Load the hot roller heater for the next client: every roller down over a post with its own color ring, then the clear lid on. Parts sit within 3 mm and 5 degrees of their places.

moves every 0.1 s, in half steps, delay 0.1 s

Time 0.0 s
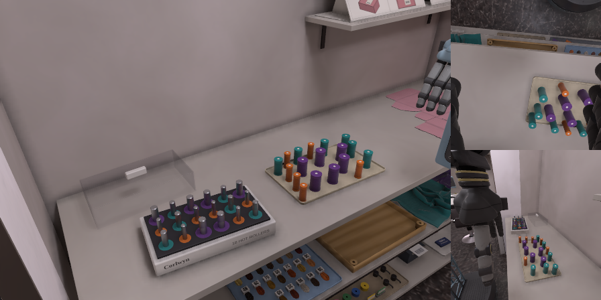C532 R660610487500600499415500447152t500408676i530590678m500590678r470590678e659435438

hold
Ri500503499r500503499
Ri500513494r500513494
Ri500520490r500520490
Ri500528482r500528482
Ri500522485r500522485
Ri500515489r500515489
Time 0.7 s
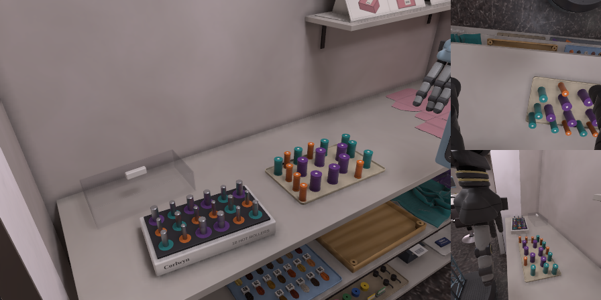C532 R660610487500600499415500447152t500407676i530617663m500590678r470617663e659435438

Ri500507494r500507494
hold
Ri500501499r500501499
R487504500t500504500m500497500
R466512499t500507500m500493500
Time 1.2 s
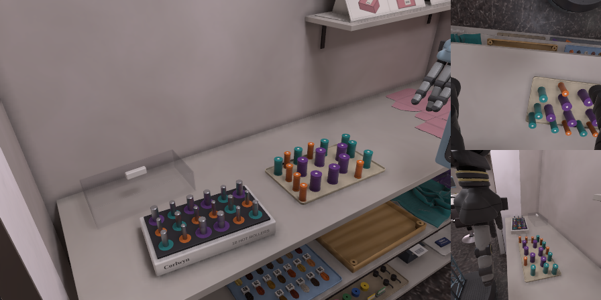C532 R660610487500600499415500447152t500408676i530622660m500589678r470622660e658436438

R439524499500498500500t500510500m500490500
R420532500498498501500t500511500m500490500
R408536499499498503500t500510499m500490499
R403538499499498503500t500508499m500490499
R403540497t500506499m500489499
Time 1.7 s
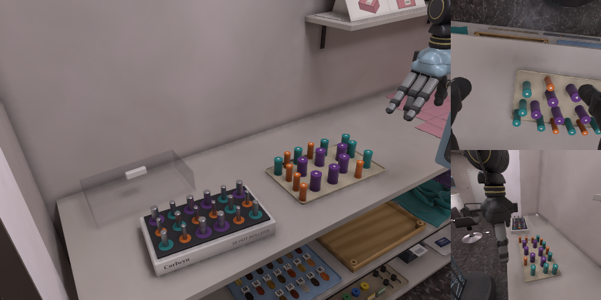C532 R639619487499600498416498446126t500423676i530623659m500573678r470623659e645441446

R399540499501498502500t500506500m500489500
R398540497499496503500t500507500m500489500
R399540499t500508500m500489500
R402540500t500508500m500489500
R401542498499498503500t500509500m500489500
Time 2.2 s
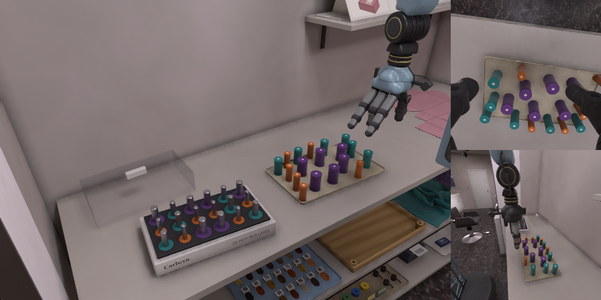C532 R612630486498600498417497444101t500432676i530623659m500557678r470623659e626450454

R399542499t500509500m500488500
R402542500501496502500t500509500m500488500
R401544498501496502500t500509500m500488500e420542513
R401544498499498503500t500509500m500488500e423544512
R403544497499498503500t500509500m500488500e428546509
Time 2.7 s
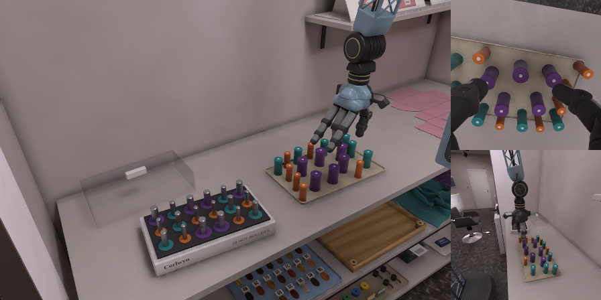C532 R585642486496600497419495442072t500444676i530623659m500540678r470623659e605461458

R405546498t500509500m500488500
R405548498499498503500t500510500m500495500
R404550501t500511500m500496500
R415548500501498502500t500512500m500498500
R429544497501496502500t500512500
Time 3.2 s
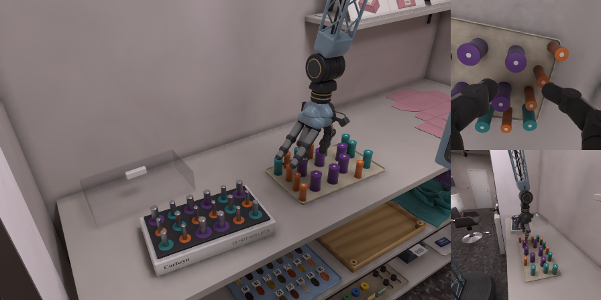C532 R560655485496600496420494441048t500458676i530623659m500529678r470623659e587475459

R448536499t500512500
R467528501t500503499i500501498m500494499r500501498
R485516501t500509497i500499501m500483495r500499501
R495506498499500503500t500503500i500503498m500500501r500503498
Rt500503500m500500501
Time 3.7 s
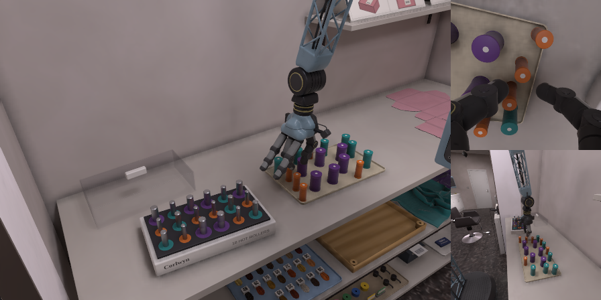C532 R551661485495600495420493440025t500469675i530621661m500518675r470621661e582482460

Rt500501501m500509502
Rm500505501
R500514500
R505536502
R505544502
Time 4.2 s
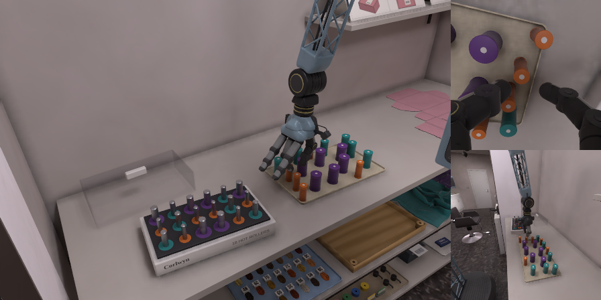C532 R552665485494600495420493440033t500470676i530624658m500527678r470624658e582486461

R503538501
R500528500502500499500
R500526500m500499500
R500520500t500503500m500496500
R500512500t500504500m500495500
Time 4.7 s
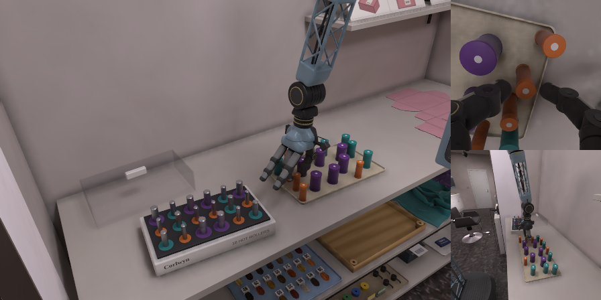C532 R552673485495600496420493440032t500471676i530624658m500526678r470624658e580493463

Rt500504500m500495500
Rt500504500m500495500
R500500500t500504500m500495500
Rt500504500m500495500
R502492499t500501500m500496499
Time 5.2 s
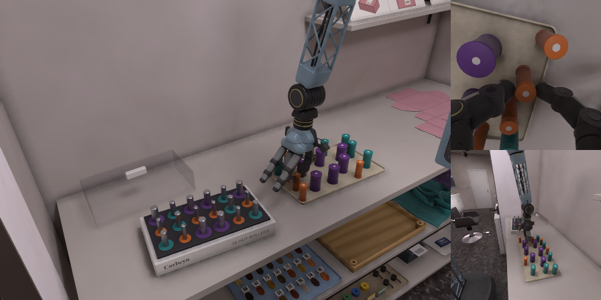C532 R552673485495600496420493440021t500476676i530624658m500520679r470624658e580493463

R502480499t500505498i500498501m500490496r500498501
R499458498t500509496i500494505m500484493r500494505
R499438498500504500500t500511496i500491507m500483493r500491507
R487422488500512500500t500512496i500493506m500483493r500493506
R472416471498520501500i500495504r500495504
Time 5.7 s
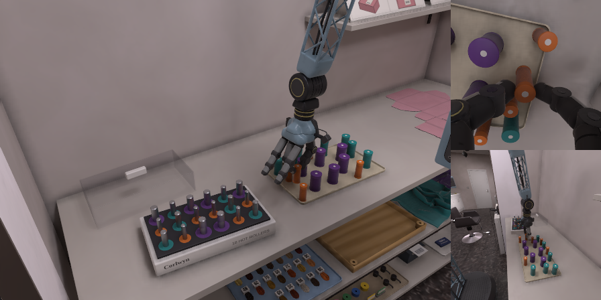C532 R552661484494600496418493443019t500476675i530612668m500519678r470612668e581482459

R455422455498526501500i500497502m500483494r500497502e460426446
R443434444499528498500e442436437
R434448435499528498500e436450434
R429460430499528498500e436460434
R428470428500528500500e433470433
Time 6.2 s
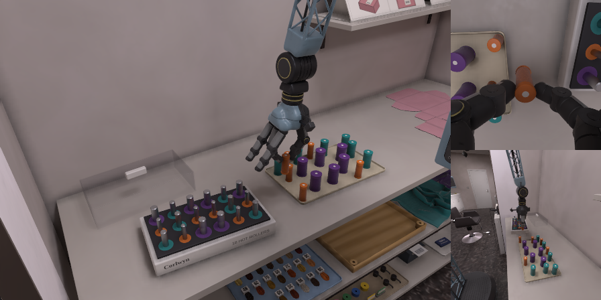C532 R536644469494600498406493466019t500477675i530606672m500519678r470606672e568465443

R426474428500528500500
R424482424498528501500
R424486424497526499500
R425492426499526498500
R424498424500528500500
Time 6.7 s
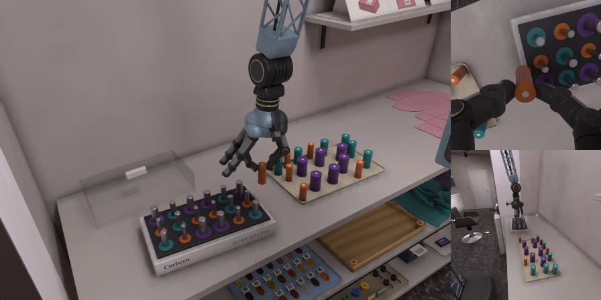C532 R516640449494600499401494491019t500477675i530606672m500519678r470606672e550461424

R431504429500526500500
R445508443500524500500
R460510460500520500500
R473510473501514502500
R487506487501508502500
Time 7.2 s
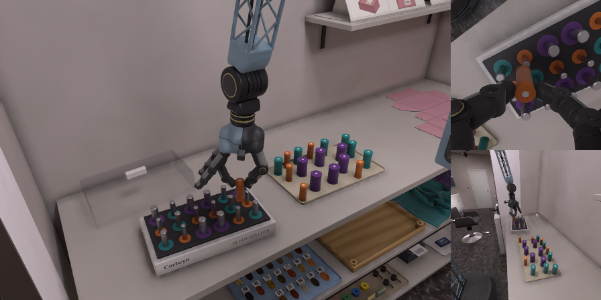C532 R503642435494600501401494512019t500477675i530606672m500519678r470606672e538463409

hold
R501500502498500501500
hold
hold
R499502503
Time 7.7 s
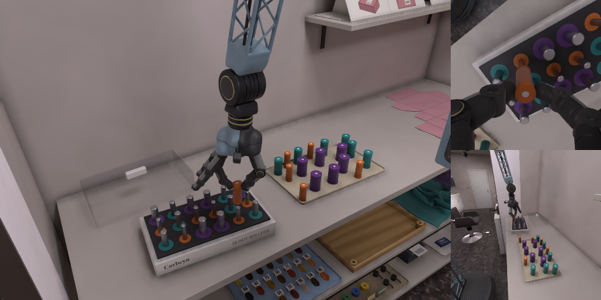C532 R502642435493600500401493513019t500477675i530606672m500519678r470606672e538464410

R499504507499500498500
R500512509
R500520504499500498500
R501524502
R500524500
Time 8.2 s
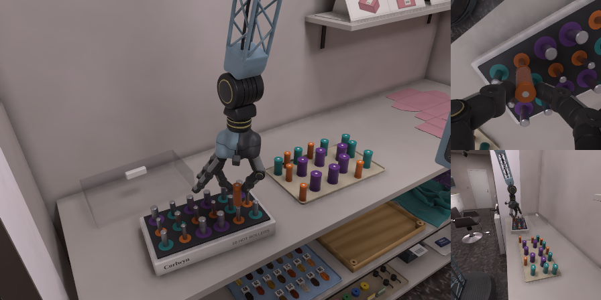C532 R502646436495600500401495513019t500477675i530606672m500519678r470606672e536467411

R502530499
R500538500
R500544500
R500544500
R500536500
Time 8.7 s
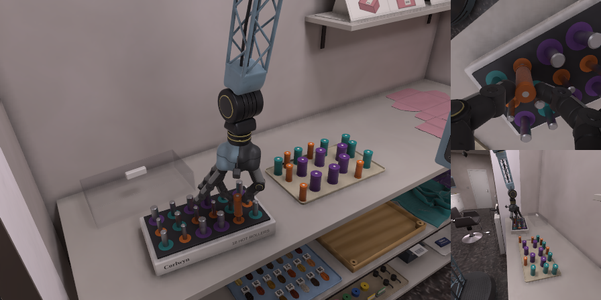C532 R502656436495600500401495513019t500477675i530606672m500519678r470606672e533476414

R500528500
R500516500
hold
hold
R501502502t500510497m500484494
Rt500505499i500501499m500492498r500501499
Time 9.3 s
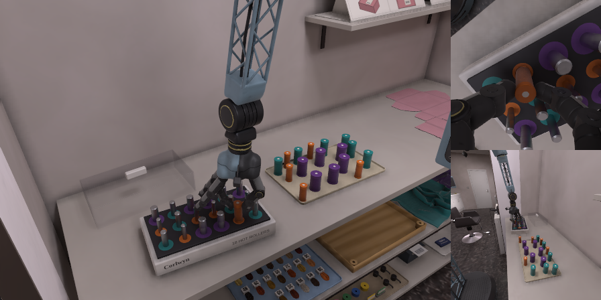C532 R502660436494600500401495513019t500477675i530606672m500519678r470606672e533480416

R501504502t500499500i500501500m500500501r500501500
Rm500501500
R498502501t500499500i500502499r500502499
R498498501t500499500m500501499
R500494500t500498500i500499501m500502500r500499501
R502480499t500495500i500502499m500506500r500502499
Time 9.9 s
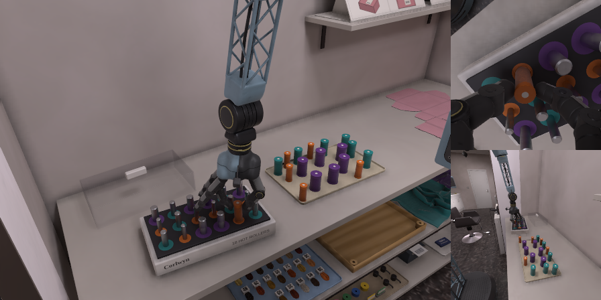C532 R502660436494600500401495513023t500474676i530607671m500521678r470607671e533480416

R504468504t500494500i500510493m500506500r500510493e503472483
R521464523i500508495m500505500r500508495e516468501
R539470543t500499500i500513490m500502500r500513490e531474527
R556480568t500497500i500510491m500504500r500510491e546482551
R567490581i500509492m500504500r500509492e553492565
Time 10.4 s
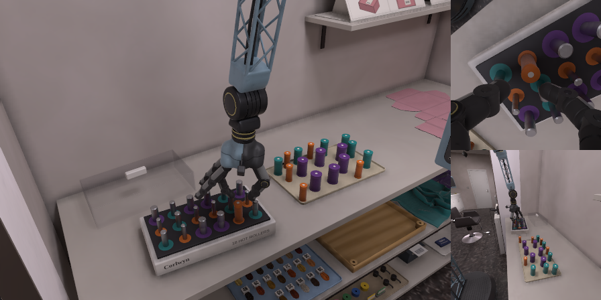C532 R508653443494600500401494513034t500469676i530617664m500527678r470617664e539473420

R571494583i500506495r500506495e556496568
R572496581e560498566
R572498582502500499500e561500564
R572500585e559504560
R572500585e560506557
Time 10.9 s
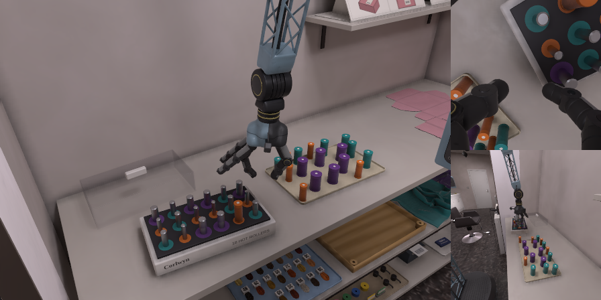C532 R526652465495600500401495513040t500467676i530625657m500531678r470625657e555472437

R571502583e561508555
R570502581e562510552
R571504583e560512548
R572504582e558514545
R570504581e560516544
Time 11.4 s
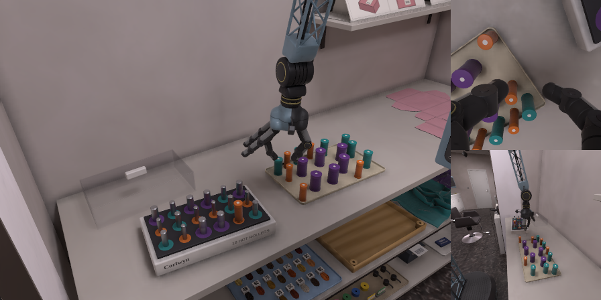C532 R545652488495600500401495513040t500467676i530625657m500531678r470625657e571475451

R570506581e562520543
R571508583e557522538
R572508582e556524537
R571510583e558528536
R571510583e557532534
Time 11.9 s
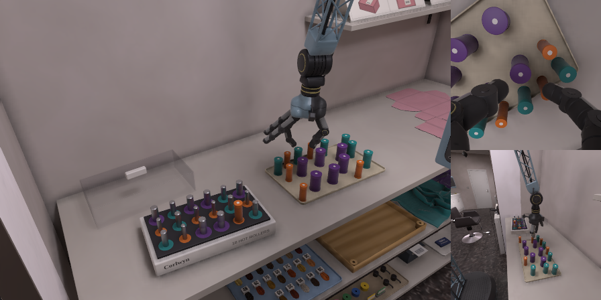C532 R564654510495600500401495513040t500467676i530625657m500531678r470625657e587482462

R572514581501502502500e555538533
R570516581
R568520578
R559522569
R548524556
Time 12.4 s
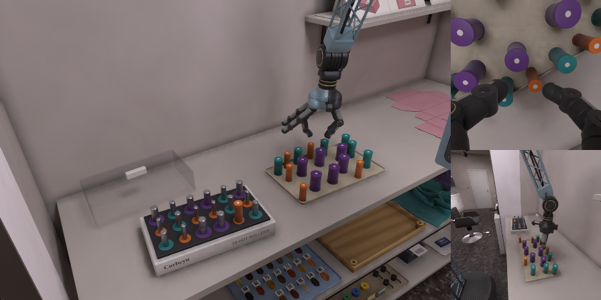C532 R582659531494600500401494514040t500467676i530625657m500531678r470625657e601494470

R533522539
R521518523
R507510510
hold
R500498500
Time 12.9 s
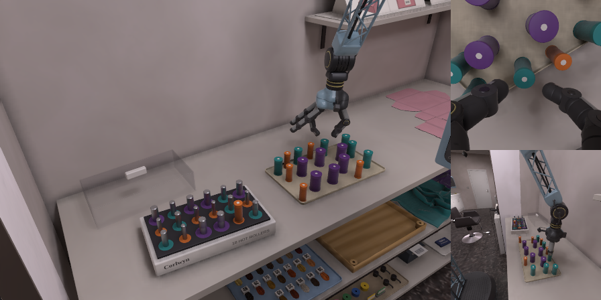C532 R588664539494600500401494514040t500467676i530625657m500531678r470625657e605500473

hold
R500502500
R499514498
R501528497
R501532497
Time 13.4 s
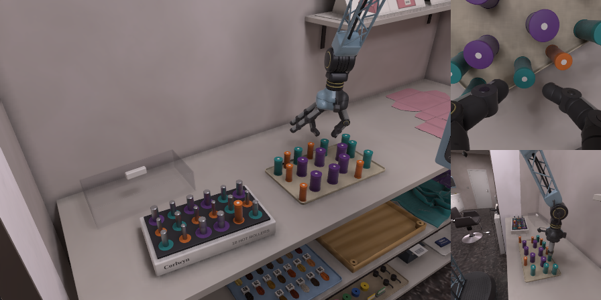C532 R588665539494600500401494514040t500467676i530625657m500531678r470625657e605502473

R500530500
R500526500
R500524500t500501500m500498500
R500516500t500505500m500495500
R500508500m500495500
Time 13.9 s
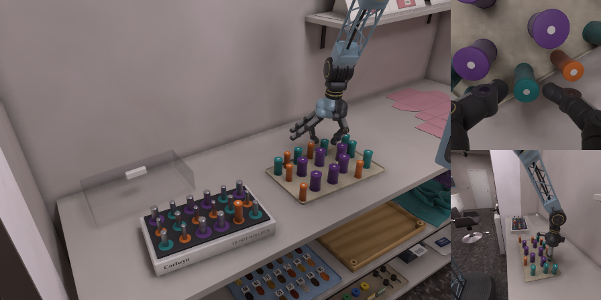C532 R588673539494600500401494514040t500467676i530625657m500530678r470625657e605508474

Rm500495500
Rt500504500m500495500
Rt500504500m500495500
R500498500t500499500m500499499
R500488500t500503499i500499501m500493497r500499501
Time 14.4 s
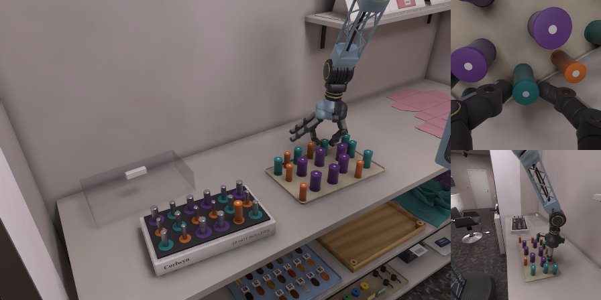C532 R588673539494600500401494514029t500472676i530625657m500525679r470625657e605508474

R499472498t500508497i500495504m500486495r500495504
R498448496t500512496i500491507m500482494r500491507
R494430492i500492507m500484495r500492507
R479424472i500492506r500492506
R462426450500502500500i500492506r500492506
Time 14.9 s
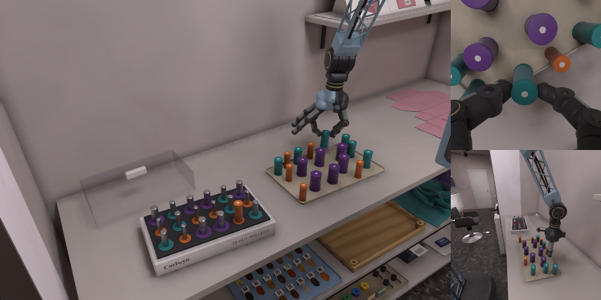C532 R586660536493600501401493514026t500473675i530616665m500522677r470616665e604494471

R447438430i500492505r500492505e453418465
R439452423t500511497i500492505r500492505
R437464419499502498500i500492505r500492505
R436470418i500492505r500492505
R436474416498502501500
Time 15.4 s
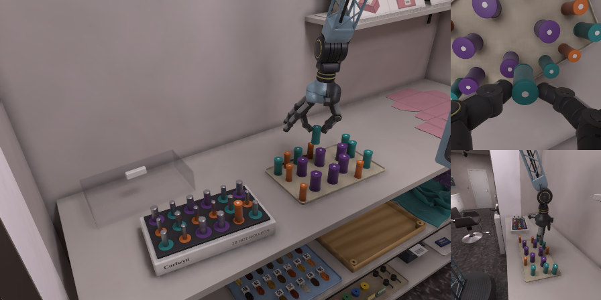C532 R571647516494600502401494516026t500473675i530603673m500522678r470603673e592476461

R436476416498502501500
R435482414
R434484412497502499500
R434486412
R433486415500502500500
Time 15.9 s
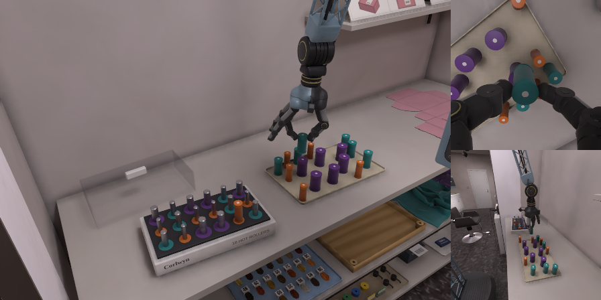C532 R554642493494600501402494518026t500473675i530600675m500522678r470600675e578466450

R435490414500502500500
R435492414
R434494412497502499500e437486446
R432494413e437488442
R432496413500502500500e440490443
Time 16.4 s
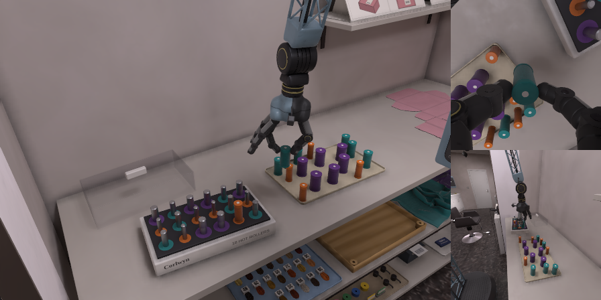C532 R536640470494600501402494520026t500473675i530600675m500522678r470600675e562461436

R435498414e442492442
R435502414500502500500e441496440
R437506415e444500441
R445508425e452504448
R454508440498502501500e461506457
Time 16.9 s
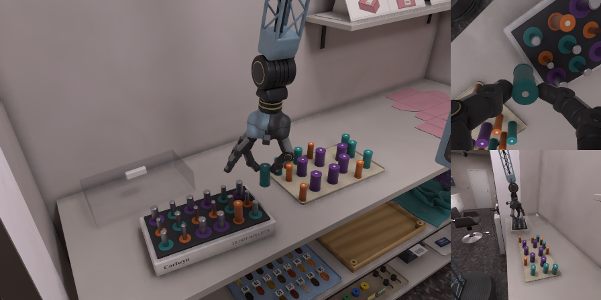C532 R519640447494600502402494521026t500473675i530600675m500522678r470600675e547460421

R469508460e475508472
R482508478e483508484
R493506490e494504496
Re501500502
hold
